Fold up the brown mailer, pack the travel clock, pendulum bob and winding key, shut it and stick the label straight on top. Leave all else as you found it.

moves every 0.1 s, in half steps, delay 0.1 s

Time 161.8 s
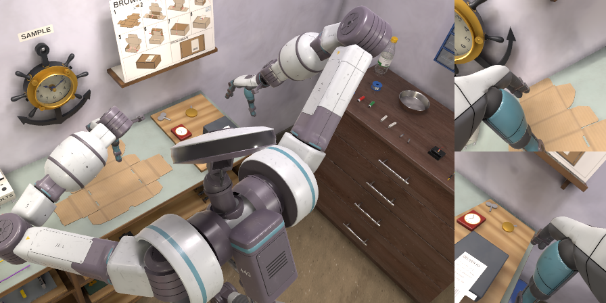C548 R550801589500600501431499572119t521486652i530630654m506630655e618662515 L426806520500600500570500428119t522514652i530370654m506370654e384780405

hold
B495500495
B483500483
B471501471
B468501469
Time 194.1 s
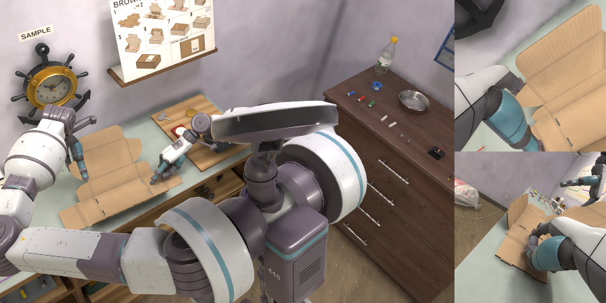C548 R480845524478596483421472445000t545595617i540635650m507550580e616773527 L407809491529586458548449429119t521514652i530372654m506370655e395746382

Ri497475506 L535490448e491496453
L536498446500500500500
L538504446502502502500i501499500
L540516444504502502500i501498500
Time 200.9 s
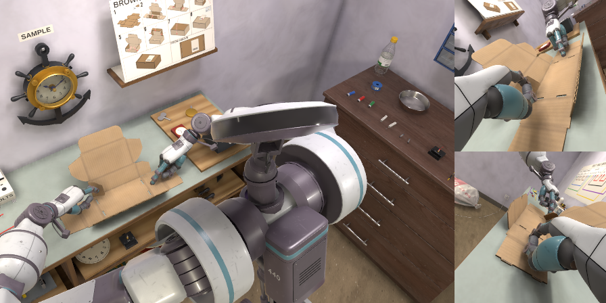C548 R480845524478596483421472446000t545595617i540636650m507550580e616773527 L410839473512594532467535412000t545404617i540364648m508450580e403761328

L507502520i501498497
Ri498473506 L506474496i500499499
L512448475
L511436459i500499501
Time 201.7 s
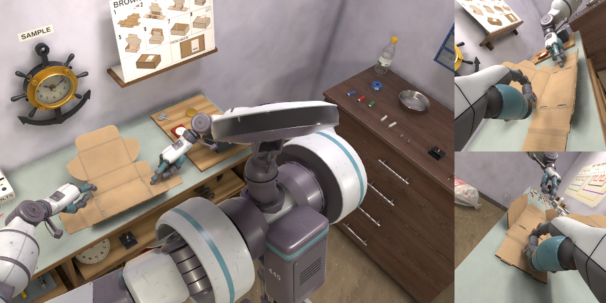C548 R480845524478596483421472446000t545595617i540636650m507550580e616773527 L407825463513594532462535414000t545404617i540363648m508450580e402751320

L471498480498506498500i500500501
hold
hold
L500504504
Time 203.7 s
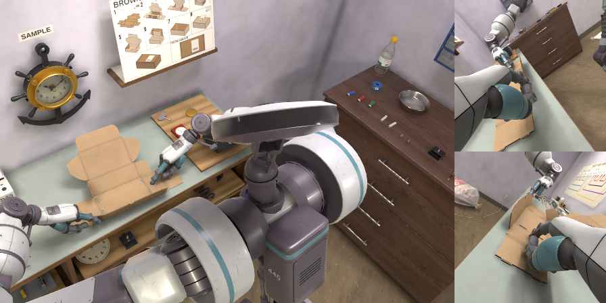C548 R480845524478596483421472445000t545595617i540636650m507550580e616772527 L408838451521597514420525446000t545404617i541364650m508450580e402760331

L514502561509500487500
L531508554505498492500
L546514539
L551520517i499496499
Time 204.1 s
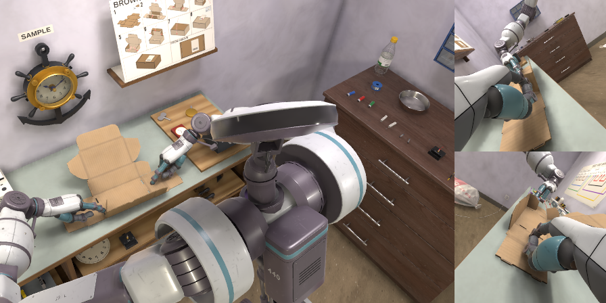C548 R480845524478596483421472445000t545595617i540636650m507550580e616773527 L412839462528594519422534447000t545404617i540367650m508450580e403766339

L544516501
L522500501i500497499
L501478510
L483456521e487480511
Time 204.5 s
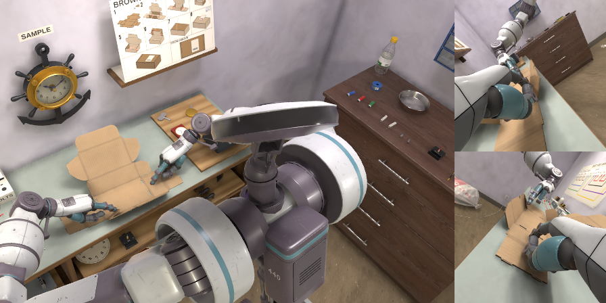C548 R480845524478596483421472445000t545595617i540636650m507550580e616773527 L420839463528594519422534447000t545404617i539363649m508450580e404768339

L480440531498500502500i501500500e483472521
L497438546489498515500i501501500
L522446558478498529500
L544462565471498538500i500501500
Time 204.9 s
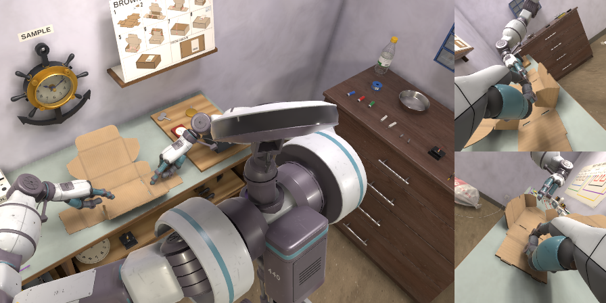C548 R480845524478596483421472445000t545595617i540636650m507550580e616772527 L418828470521597514421525445000t545404617i540363649m508450580e400763343

L550484563471496540500
L537526545480496529500
L517558523489498515500e501512540
L504570506e507520518
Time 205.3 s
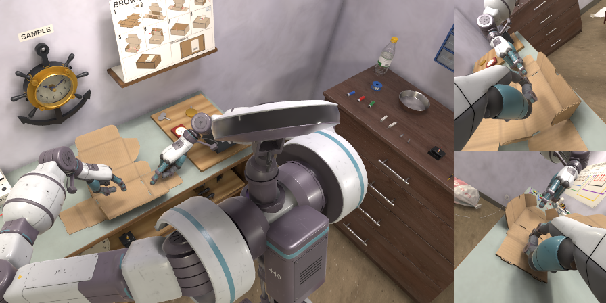C548 R480845524478596483421472445000t545595617i540637649m507550580e616772527 L426828480497600498419496441000t545404617i540363649m508450580e397758358

L498558502e508520507
L498546502
L500538502
L500522504
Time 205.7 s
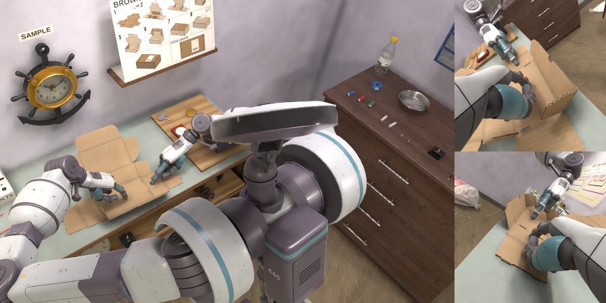C548 R480845524478596483421472445000t545595617i540637649m507550580e616773527 L426839480496600497419495441000t545404617i540363649m508450580e399762361

hold
hold
Ri498475506 Li499501501
L498512502
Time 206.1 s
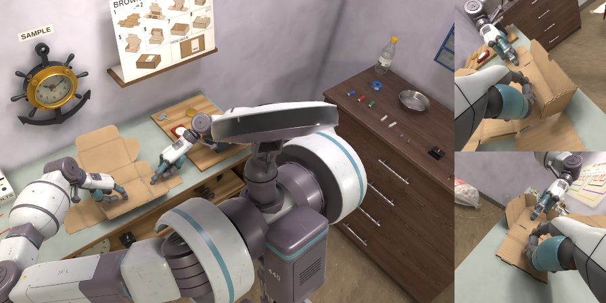C548 R480845524478596483421472445000t545595617i540636649m507550580e616773527 L426840480497600498419497442000t545404617i541364649m508450580e399763361

L498518502
L498522502
L500526502
Ri499475506 L500526502i498501500
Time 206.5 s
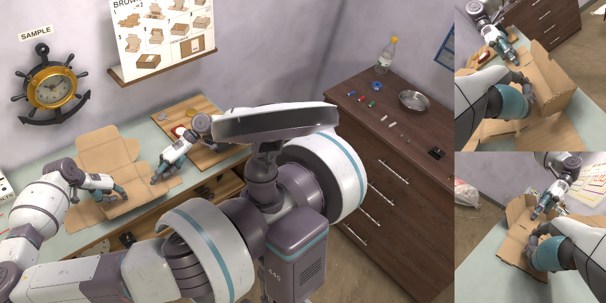C548 R480845524478596483421472445000t545595617i539636650m507550580e616773527 L426840480499600499419498442000t545404617i541363650m508450580e399764361

hold
hold
Li497501501
hold
R506530500
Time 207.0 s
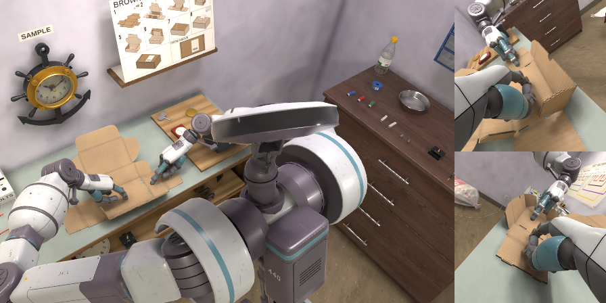C548 R480845524478596483421472446000t545595617i540636650m507550580e616773527 L426840480500600500419500442000t545404617i541364649m508450580e400764360

R506520500 L500526502493498512500
R504506500 L500528502i497502501
R504494502i500476506
R506478506509498491500
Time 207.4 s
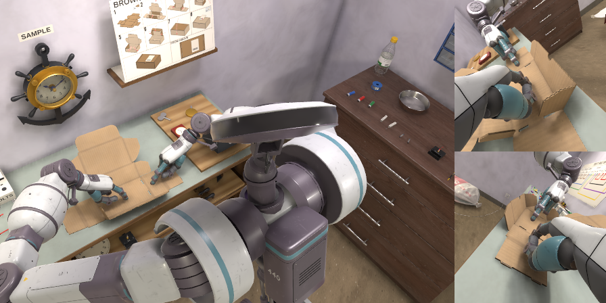C548 R480843523480597484420475445000t545595617i539631651m507550580e616772527 L426841480501600500419501442000t545404617i541363649m508450580e400765360

R507456514507506492500i500482504e511460519 L502526502
R504442526504516496500i500493501e523454518 L502528502
R503446542502534498500i501514497 Li496503502
R507468553500550500500i500519495
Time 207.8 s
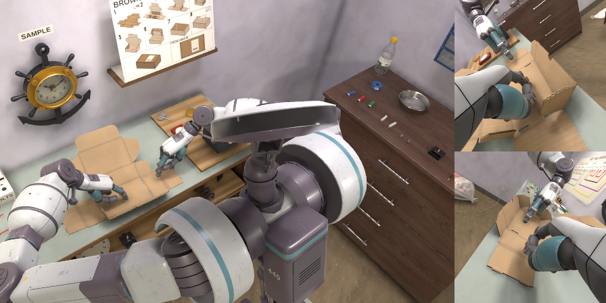C548 R482833527482598489415479452000t545595618i540613656m507550580e619765530 L426841481501600500418501442000t545404617i541363649m508450580e400765360

R506476559500558502500i500520495 L504530500i495503502
R504478556500556502500
R499482546500546502500 Li495503501
R496488534500536502500
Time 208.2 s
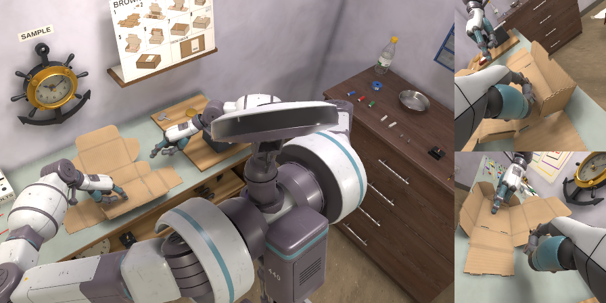C548 R483827538479598497403478489000t545595618i540635650m507550580e628758530 L426841481502600500418501442000t545404617i541364650m508450580e400765360

R495496520500520502500i500501499
hold
R500506504
hold
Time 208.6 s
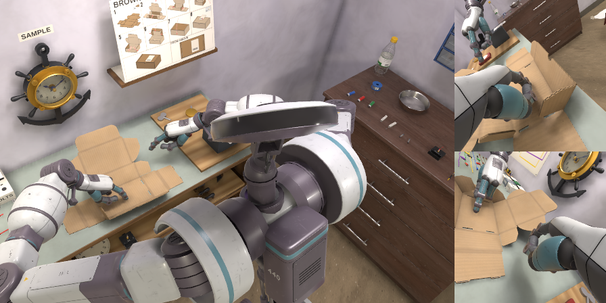C548 R483825542477597499403477501000t545595618i540636649m507550580e630757530 L426841481502600500418502442000t545404617i540363650m508450580e400765360

Li495503501
hold
R498508504
R498510506
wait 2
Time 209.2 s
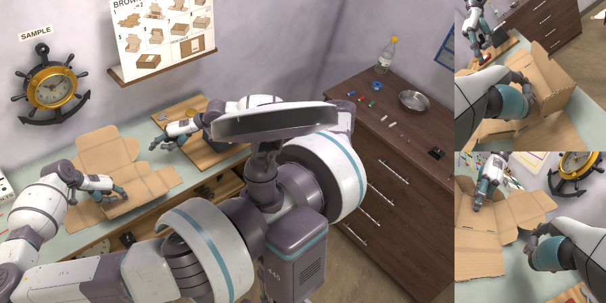C548 R483826542477597500403477500000t545595618i540636649m507550580e630758530 L426841481502600500418502442000t545404617i540363649m508450580e400765360

R496508504 Li495504501
R487526509500500494500e480504505
R477546513501500490500e459514507
R462562502501500490500e446530504 Li496505502
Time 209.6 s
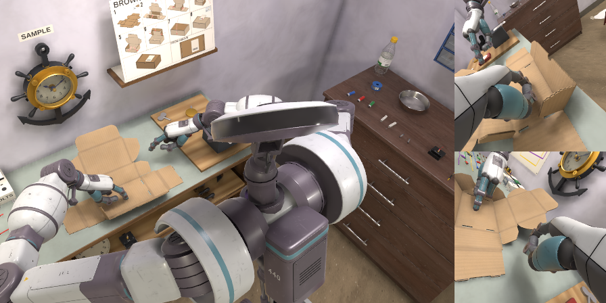C548 R482828542479598500402479500000t545595618i540636649m507550580e629758530 L426841481502600500418502442000t545404617i540364649m508450580e400765360

R455568485501500492500 L498532500i496504502
R462550469
R479526461 L500530500i495506503
R503506460499500508500 Li495506503
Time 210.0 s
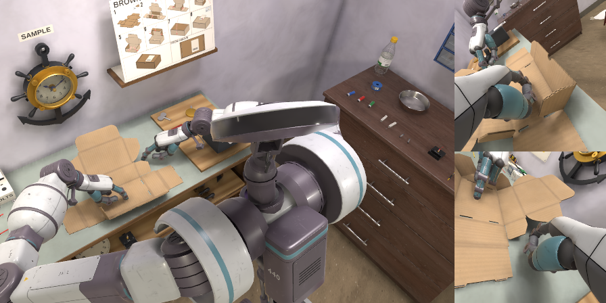C548 R474839540484599500401484500000t545595618i540636649m507550580e618765530 L426841481502600500418502442000t545404617i541363649m508450580e400765360

R514490463499500516500
R513486459499500518500 Li495506503
R503488452499500518500i502499500
R490492445501500516500i502500500
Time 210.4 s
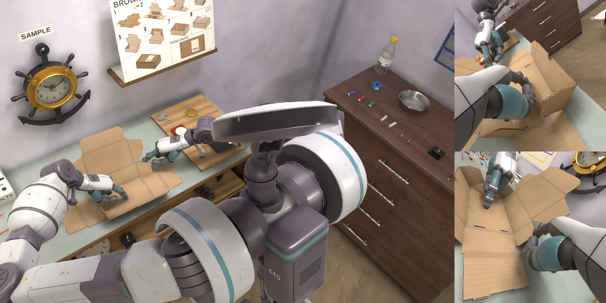C548 R475838531476597500403476501000t545595618i539636649m507550580e624768527 L426841481502600500418502442000t545404617i540364650m508450580e400765360

R482496443501498514500
R465506452499498508500i502501500 Li495504501
R450516465
R444528472i505506498 Li495504501
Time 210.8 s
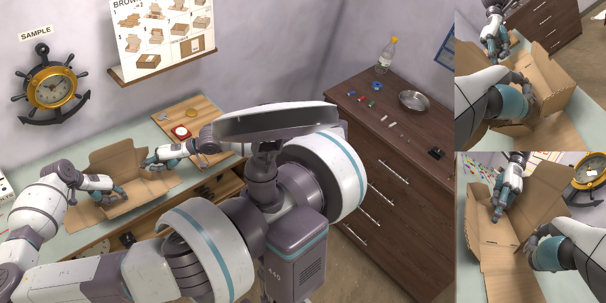C548 R472836521466594501406466502000t545595618i534628652m507550580e627774522 L426841481502600501418502442000t545404617i540365650m508450580e400765360

R449530483i508509497 Li496503501
R471506482i510510497
R498474476i511509497 Li498506502
R516442465i512510496 Li498507503
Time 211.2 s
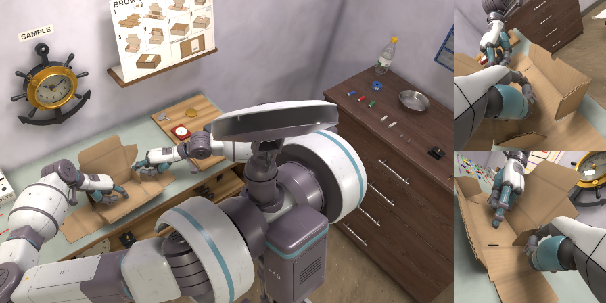C548 R464839519465594500406465503000t545595618i532630652m507550580e620780520 L426841481502600501419502442000t545404617i538361648m508450580e400765360

R533424456502492500500i513512495 Li498508504
R556430474502486502500i515513495e556430526 Li496508504
R576450499502480502500i516515494e572398535 Li495509504
R576478529500482500500i502501499e566400530 Li496508503
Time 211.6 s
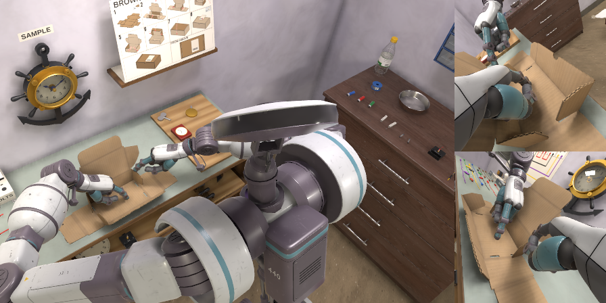C548 R472827513466594500406466502000t545595617i542638649m507550580e628775522 L426841481502600501419502442000t545404617i541361649m508450580e400765360

R558494532498486500500i495496502 L500530502i497511504
R531502522i494495502 L500532500
R509502511498496500500
Ri498498501 Li496510503
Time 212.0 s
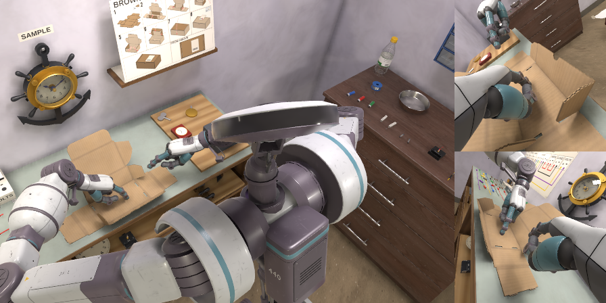C548 R484823517466594498406466493000t545595617i542638649m507550580e638759525 L427841481502600501419502442000t545404617i541362649m508450580e400765360

R498502504 L498532498
R500502506500498498500 Li496511503
R508504507500486496500 Li495512504
R515504509500474494500
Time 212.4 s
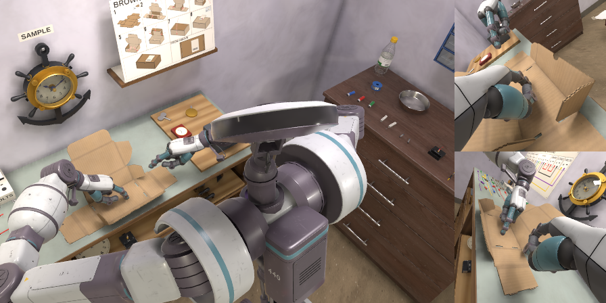C548 R485823517466594497406466492000t545595617i540636650m507550580e638758526 L427841481502600501419502442000t545404617i541362649m508450580e400765360

R519504513500466494500
R519506511501460492500e488504503 Li495512504
R522506507501456490500e484524497 Li495513505
R528514496503452490500
